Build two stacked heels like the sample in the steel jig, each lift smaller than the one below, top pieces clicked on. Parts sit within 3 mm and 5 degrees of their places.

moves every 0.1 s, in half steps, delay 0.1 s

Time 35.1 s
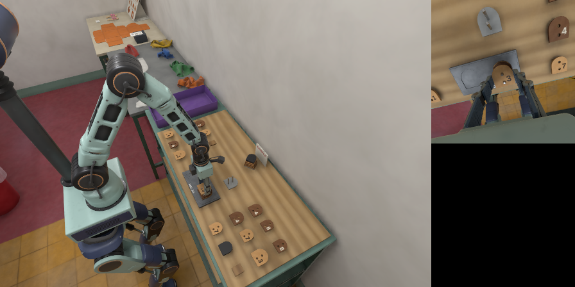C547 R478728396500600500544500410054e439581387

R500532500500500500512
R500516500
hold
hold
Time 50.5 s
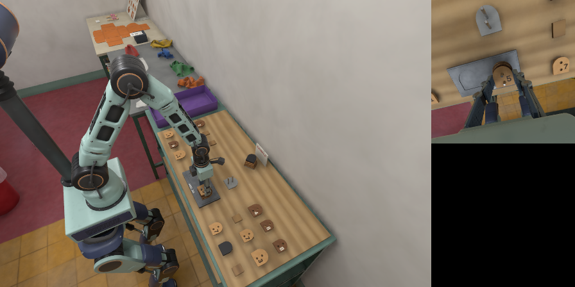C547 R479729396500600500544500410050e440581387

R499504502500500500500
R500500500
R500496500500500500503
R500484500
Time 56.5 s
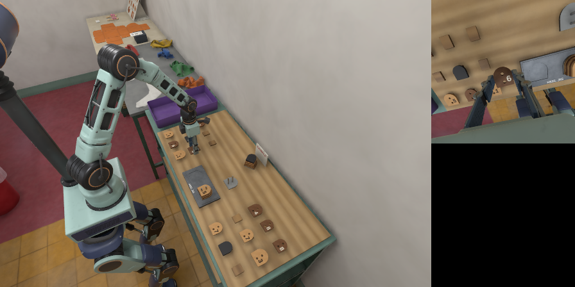C547 R465720447500600501544501410048e425581408

R533494401
R532496403
R532498403
R531500404
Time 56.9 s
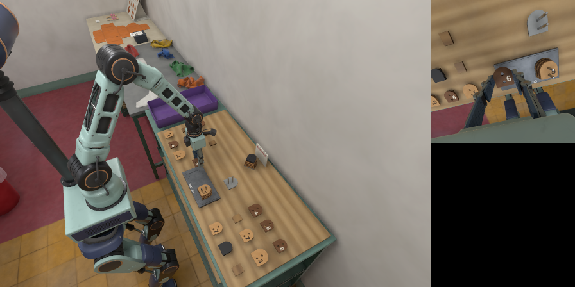C547 R472719425500600501544501410048e429578397

R531500407
R527500415
R524500428
R518500444498500499490
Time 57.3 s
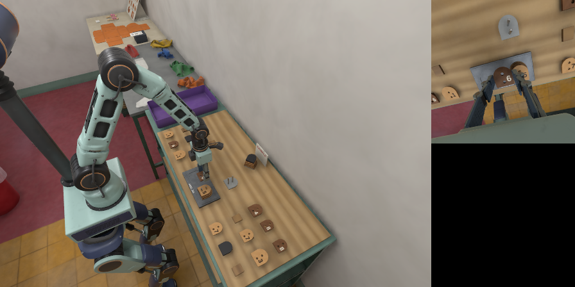C547 R479719406500600501544501410048e433577388

R512500462
R508500478
R506500490
hold
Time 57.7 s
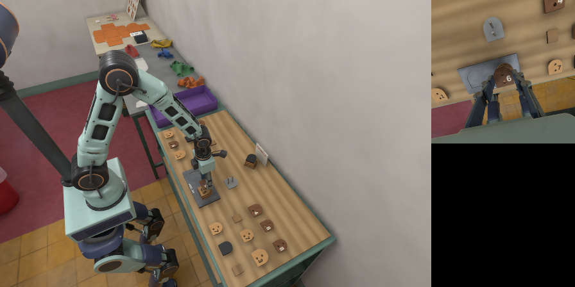C547 R481719398500600500544500410048e434577385

hold
hold
R490504496
R481508491
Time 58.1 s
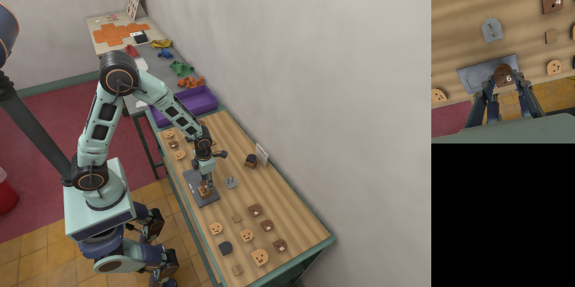C547 R481720398500600500544500410048e434577385

R484510491
R491512495
R496514499
R497514500
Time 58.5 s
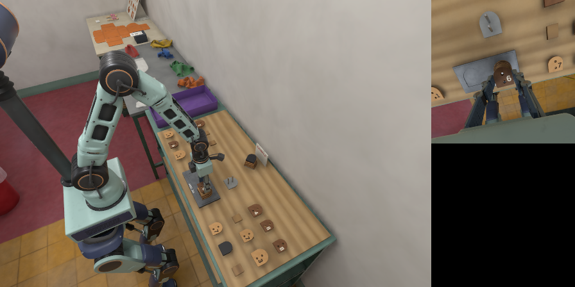C547 R478722397501600500544500410048e434577385

R500520500
R500524500
R500522500
R500516500500500500512
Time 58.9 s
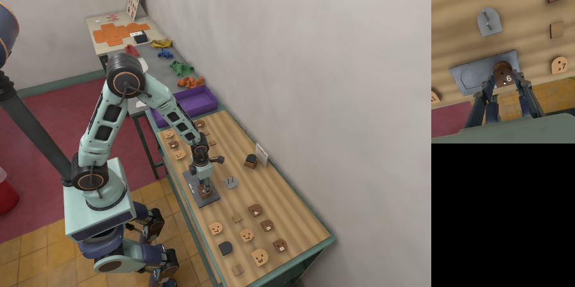C547 R478727397500600500544500410048e438580386

R500510500
hold
hold
R500498500500500500503
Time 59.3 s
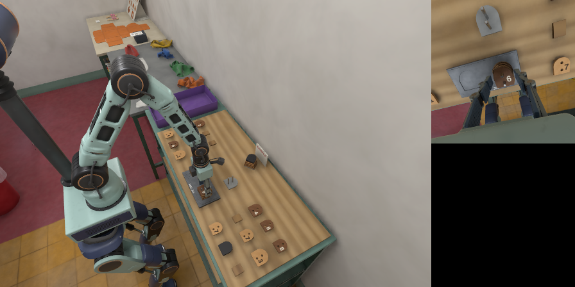C547 R478728397500600500544500410060e439580387

R500486500
R501474496
R507464477
R514462451
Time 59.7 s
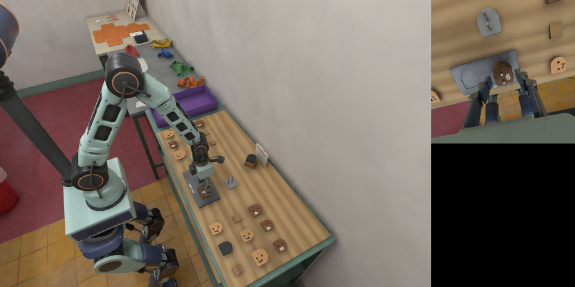C547 R479723394501600500544500410063e435577384

R522478426
R527502412
R529522406
R529530409
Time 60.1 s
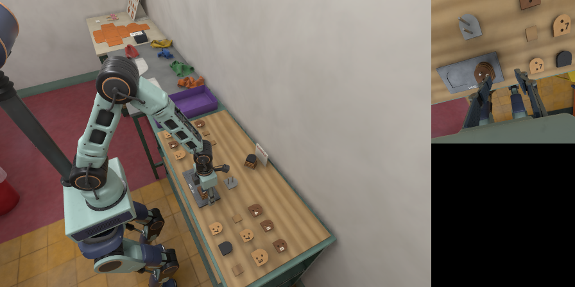C547 R485722376500600500544500410063e438578374

R527534415
R525534423
R518530436
R515522452
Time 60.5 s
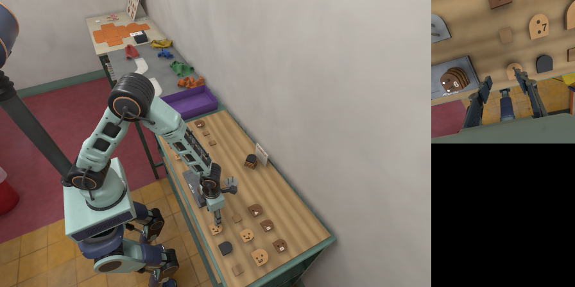C547 R490729359500600500544500410063e447583365

R511514467
R506508481500498500500
R502504491
hold
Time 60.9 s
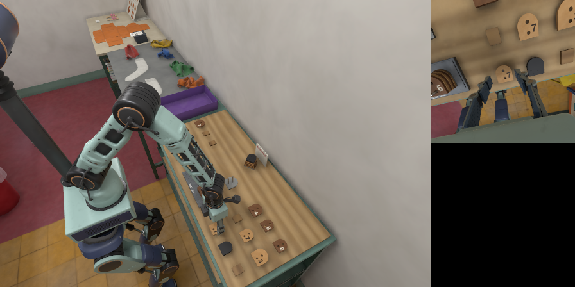C547 R492732354500600500545500411063e449585362

hold
hold
R500512500500502500500
R500524500
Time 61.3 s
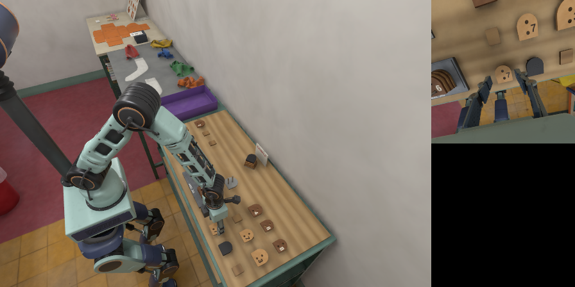C547 R492733354500600500544500410063e450586361

R500528500
R500522500
R500512500
R500504500
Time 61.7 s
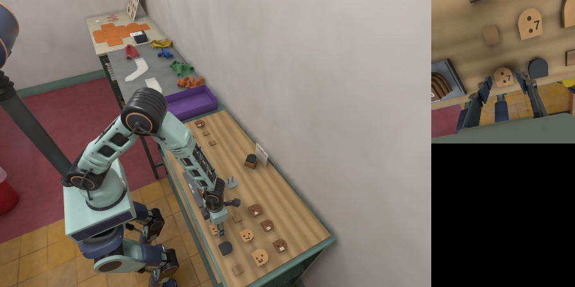C547 R492738354500600500544500410063e453589361

hold
R500500500500500500482
R500500500
hold
hold
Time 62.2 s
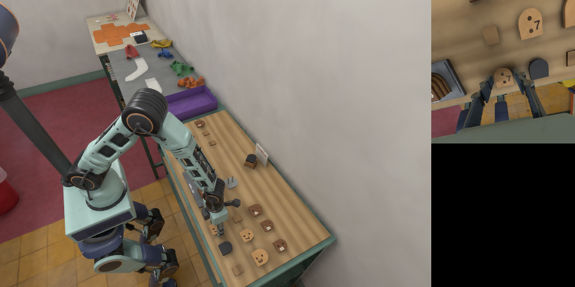C547 R492738354500600500544500410047e453589361

hold
R500500500500500500496
hold
hold
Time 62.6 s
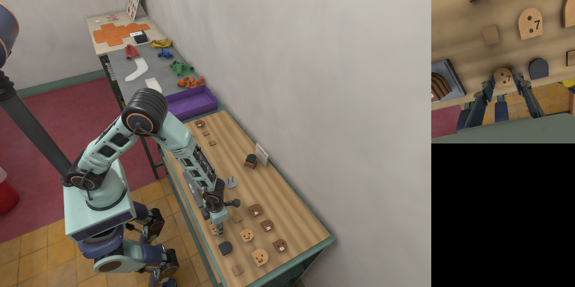C547 R492738354500600500544500410046e453589361

R500498500
R499488502
R498474506
R495458524
R490448547e460464545
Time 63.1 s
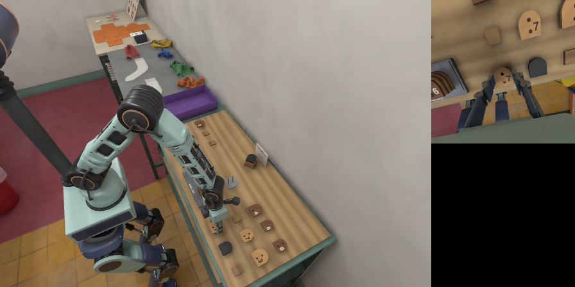C547 R491732356500600500544500410046e449585363

R483450571e458466557
R483458586e460470555
R481468592e464476551
R481476592e469482545
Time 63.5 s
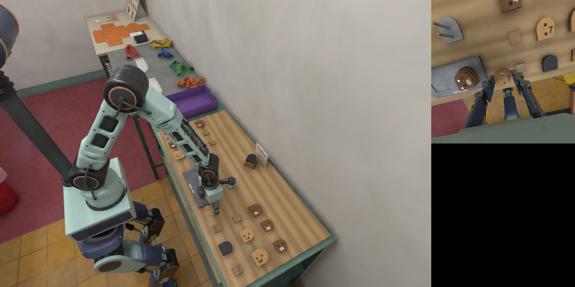C547 R487722374500600500544500410046e440579375

R478482589e473488540
R481486585500500500500e477492538
R485492569
R489496555502500501490
